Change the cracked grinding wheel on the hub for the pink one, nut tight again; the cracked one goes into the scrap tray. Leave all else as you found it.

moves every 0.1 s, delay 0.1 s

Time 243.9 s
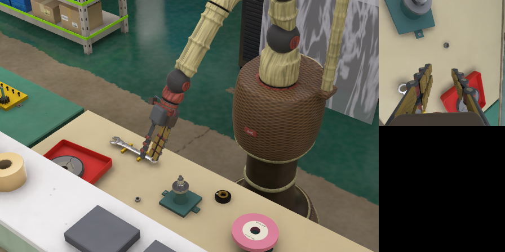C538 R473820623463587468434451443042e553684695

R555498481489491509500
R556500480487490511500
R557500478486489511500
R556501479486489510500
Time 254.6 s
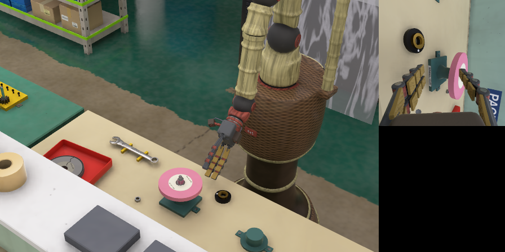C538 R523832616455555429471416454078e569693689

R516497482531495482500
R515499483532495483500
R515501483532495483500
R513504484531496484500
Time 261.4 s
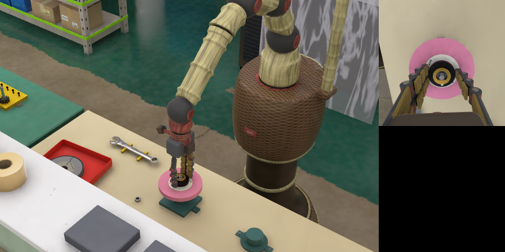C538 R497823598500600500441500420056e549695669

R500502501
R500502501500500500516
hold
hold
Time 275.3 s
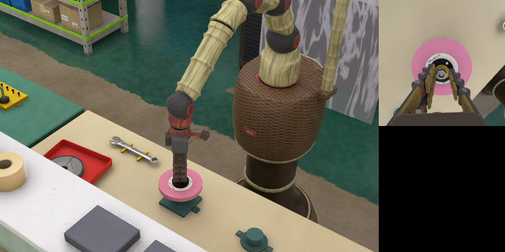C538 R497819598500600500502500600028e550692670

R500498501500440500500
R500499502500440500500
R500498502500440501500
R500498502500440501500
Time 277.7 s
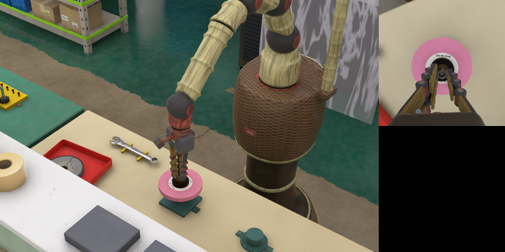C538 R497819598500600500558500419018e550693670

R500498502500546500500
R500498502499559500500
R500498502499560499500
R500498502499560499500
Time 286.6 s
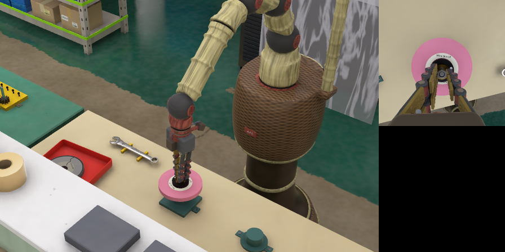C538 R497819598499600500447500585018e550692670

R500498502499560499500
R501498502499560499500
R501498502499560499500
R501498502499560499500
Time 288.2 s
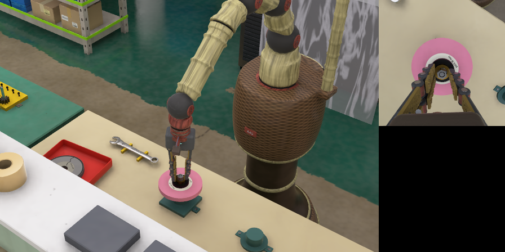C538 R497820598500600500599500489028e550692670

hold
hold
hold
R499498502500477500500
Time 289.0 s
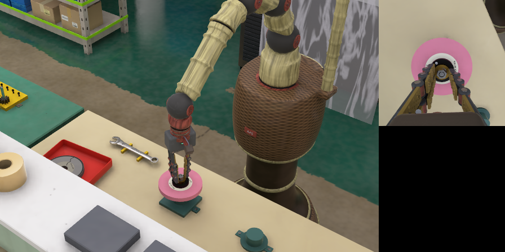C538 R497819598500600500588500548028e550692670

R500498502501440501500
R500499502501440500500
R500499501500440500500
R500498501500440500500
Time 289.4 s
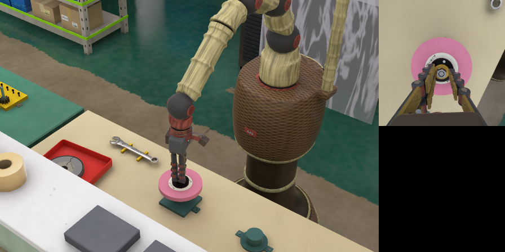C538 R497820598500600500523500597028e550692670

R500498502500440501500
R500498502500440501500
R500498502500440501500
R500498501501440500500
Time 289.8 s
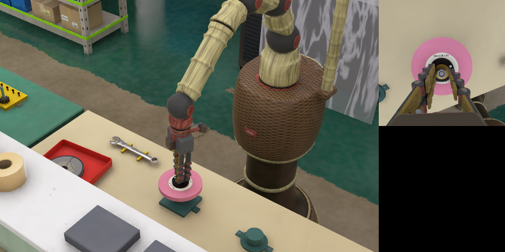C538 R497820598500600500443500582028e550692670

R500498501501440500500
R500499501500440501500
R500498502500440501500
R500498502500441501500
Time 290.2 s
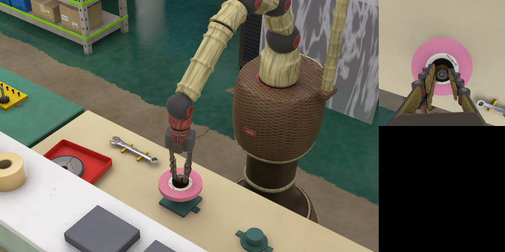C538 R497820598500600500403500523028e550693670

R500498502500441500500
R500499501500440500500
R500498501500440501500
R500498501500440501500
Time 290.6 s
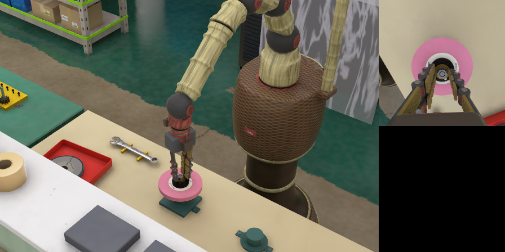C538 R497820598500600500424500435028e550693670

R500498502500440501500
R500498502501440500500
R500498502501441501485
R500498501500445501500
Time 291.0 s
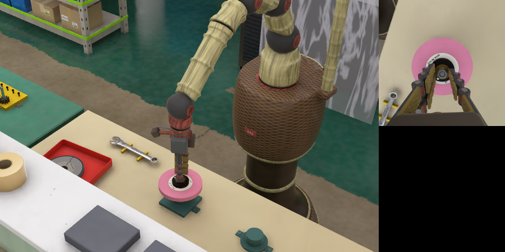C538 R497819598500600500497500400028e550693670

R501498501500452500500
R500498502500470500500
hold
hold
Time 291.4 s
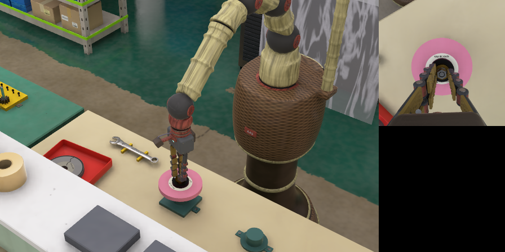C538 R497819598500600500550500414020e550693670

hold
hold
hold
R500498502500523500500
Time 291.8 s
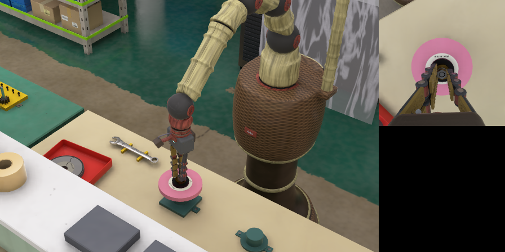C538 R497820598500600500550500414018e550692670

R500498502499546499500
R500498502499559499500
R500498502499560499500
R500498502500560500500
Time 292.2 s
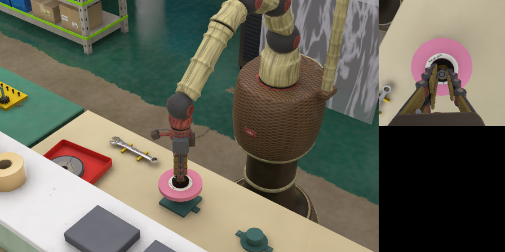C538 R497820598500600500491500400018e550692670

R500498502500560500500
R500498502500560499500
R500498502499560499500
R500498502499560499500
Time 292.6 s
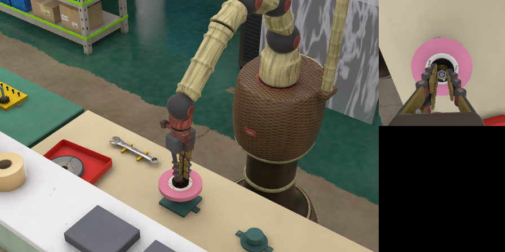C538 R497820598500600500420500440018e550692670

R500498502500560499500
R500498502500560499500
R500498502500560499500
R500498503499560500500
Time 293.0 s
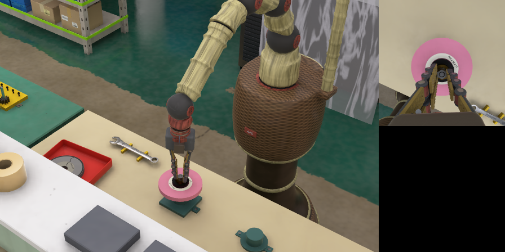C538 R497820598500600500402500519018e550693670

R500498503499560499500
R501498502499560499500
R501498502500560499500
R501498502500560499500
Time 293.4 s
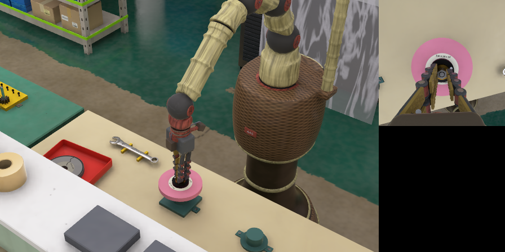C538 R497820598500600500448500586018e550692670

R501498502500560499500
R501498502499560499500
R501498502499560499500
R501498502499560499500
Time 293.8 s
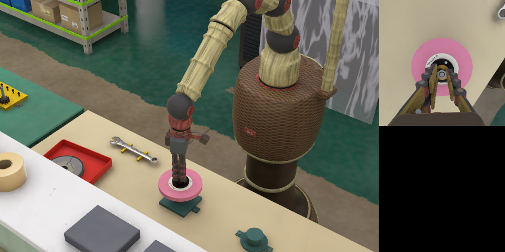C538 R497820598500600500529500596018e550692670

R501498502499560499500
R501498502499560499500
R501498502500559499510
R501498502500555499500
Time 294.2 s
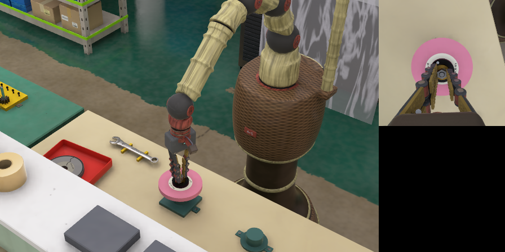C538 R497820598500600500591500542018e550692670

R501498501500547499500
R501498501499530500500
R500498501
R500498502500502500500
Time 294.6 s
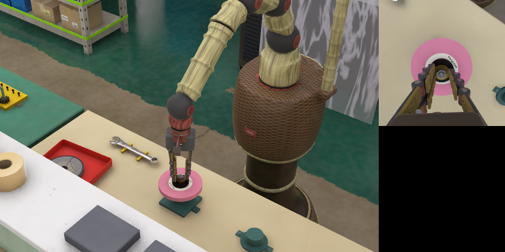C538 R497820598500600500600500490028e550692670

hold
R499499501
hold
hold
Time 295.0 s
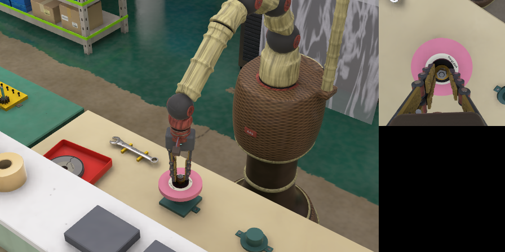C538 R497820598500600500599500488028e550693670

hold
R501498502500477500500
R501498502500453500500
R500498501500441501500
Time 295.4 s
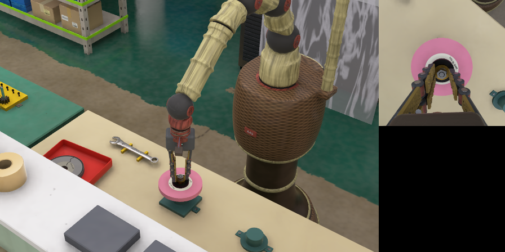C538 R497820598500600500600500508028e550693670

R500498501500440501500
R500498502500440500500
R500498502500440500500
R499498502500440500500
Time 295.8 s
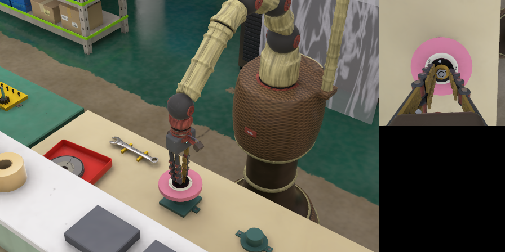C538 R497820598500600500561500579028e550692670

R500498501500440501500
R500498501501440501500
R500498501501440501500
R500498502500440500500
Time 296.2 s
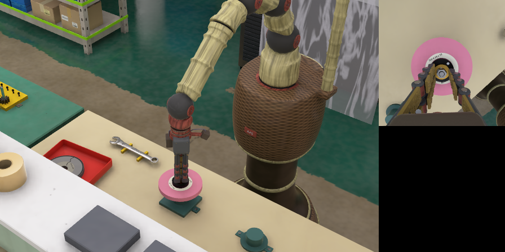C538 R497820598500600500481500598028e550692670

R500498502500440500500
R500498502500440501500
R500498501500440501500
R500498501500440500500
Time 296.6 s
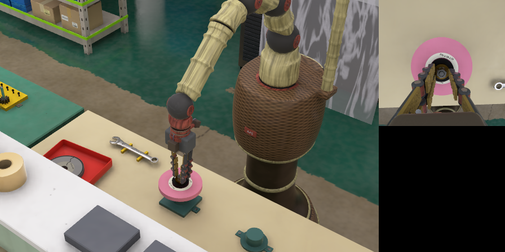C538 R497820598500600500420500561028e550692670

R500498501501440500500
R500499502500440501500
R500498502500440501500
R500498502500441501500
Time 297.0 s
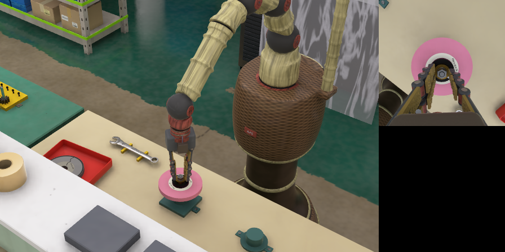C538 R497820598500600500404500471028e550693670

R500498501500441501500
R500499501500440500500
R500498501501440500500
R500498502500440501500
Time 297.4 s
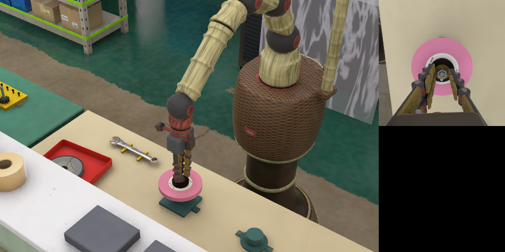C538 R497820598500600500457500410028e550692670

R501498502500440501500
R501498502500440501500
R500497501500444500481
R500498501500463500500
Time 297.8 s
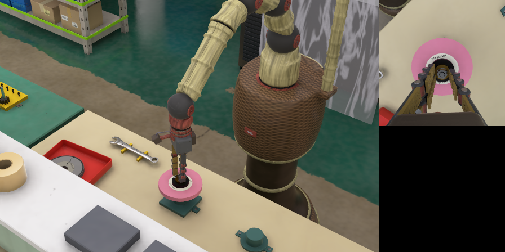C538 R497820598500600500538500407028e550692670

R499498502500484500500
hold
R500498502
hold
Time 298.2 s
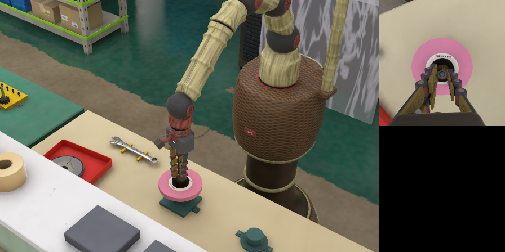C538 R497819598500600500558500419019e550692670

hold
hold
hold
R500498502500523500500
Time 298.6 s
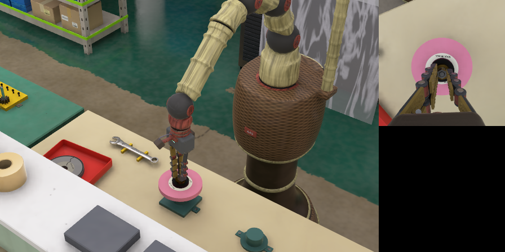C538 R497819598500600500558500419018e550692670

R500498502500547500500
R500498502500559499500
R500498502499559499500
R500498502499560499500
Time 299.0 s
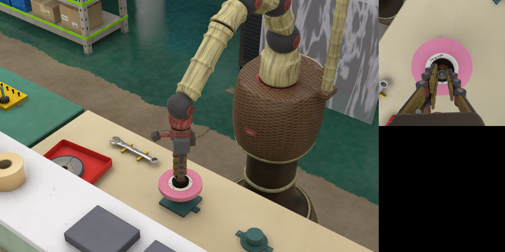C538 R497820598500600500501500400018e550692670

R500498502500560500500
R500498502500560499500
R500498502499560499500
R500498502499560499500
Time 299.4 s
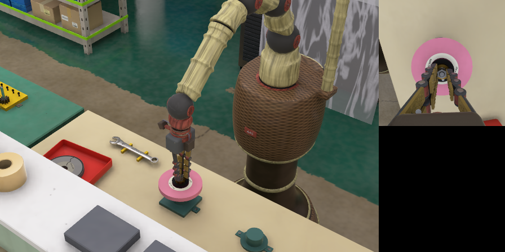C538 R497820598500600500426500432018e550692670

R500498502500560500500
R500498502500560499500
R500498502500560499500
R500498502499560499500
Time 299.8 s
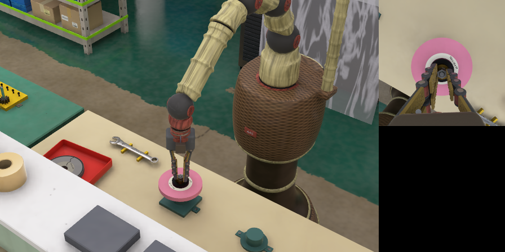C538 R497820598500600500400500510018e550692670

R500498502499560499500
R500498502499560499500
R500498502500560499500
R501498502499560499500
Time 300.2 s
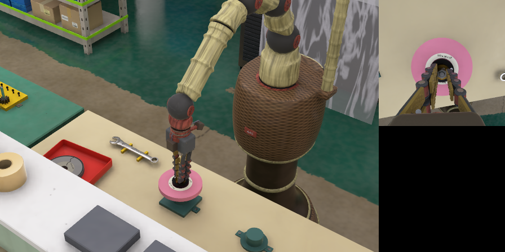C538 R497820598500600500432500574018e550692670

R501498502499560499500
R501498502499560499500
R501498502499556499500
R501498502499539499500
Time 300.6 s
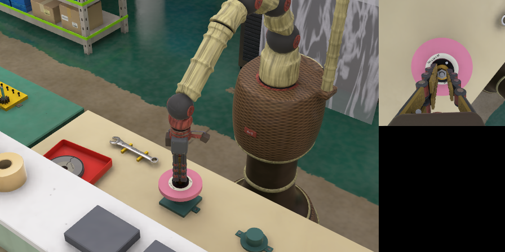C538 R497820598500600500520500598018e550692670

R501498502500521499500
R501498502500517500500
R501498502500522500514
R500498502499525500500
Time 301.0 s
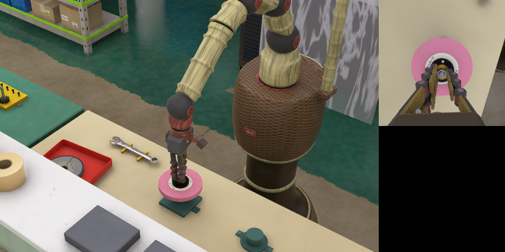C538 R497820598500600500552500586019e550692670

R500498502500522499500
R500498502500514499500
R500498501500506500500
hold
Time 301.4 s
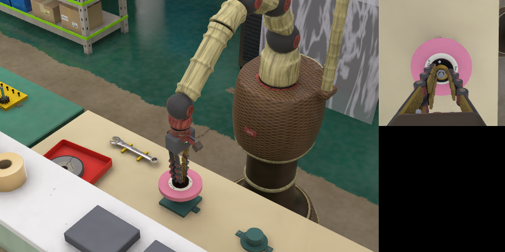C538 R497820598500600500571500571027e550693670

hold
hold
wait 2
R500489501
R500481503500500500530
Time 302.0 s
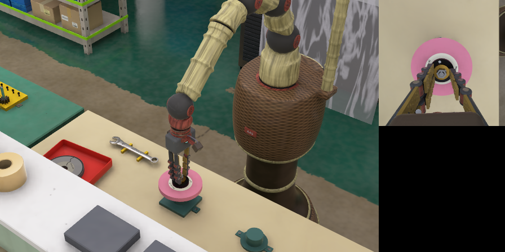C538 R497820598500600500571500570032e550692670

R496479509498500501500
R492487519497499502500
R487494528492498506500
R484499532488497511500
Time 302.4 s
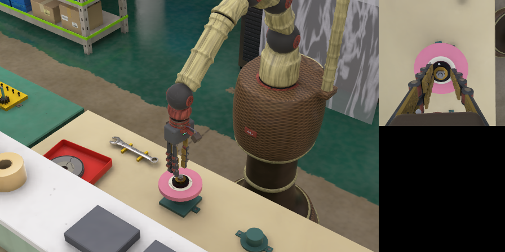C538 R495813602498600497571504571040e551688674

R484501533486498514500
R485501531486498514500
R484503531487498515500
R481505535488499515500
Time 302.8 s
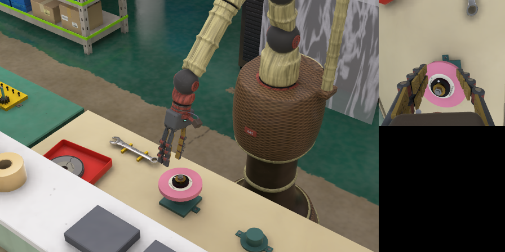C538 R489814615480595477565530570062e556680688

R478506543493499513500
R475507552499499509500
R474508555503499506500
R473509556505499505500
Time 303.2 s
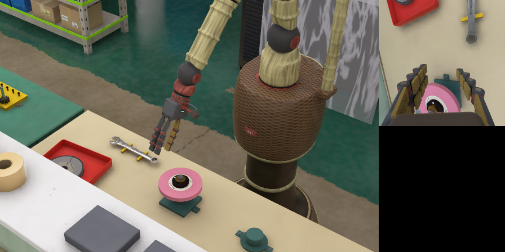C538 R480818632466589470558546568062e557677698

R473509556505499504500
R473510557506500504500
R474509556506500503500
R476508552506500502500
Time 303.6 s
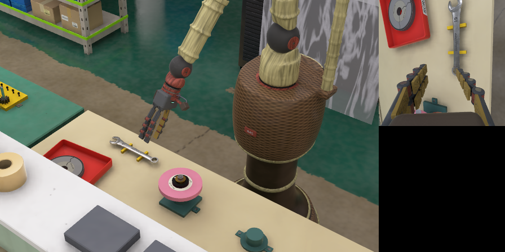C538 R470822654461588475554544571062e553678705

R482505538505500500500
R490502522504500498500
R497500510
hold
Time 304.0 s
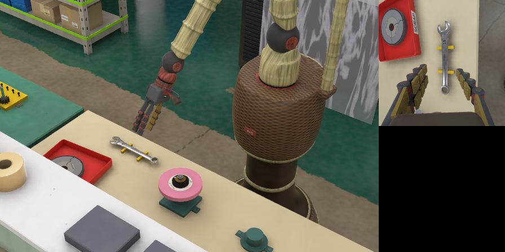C538 R464824667462590480554539574062e549679709

hold
hold
hold
hold
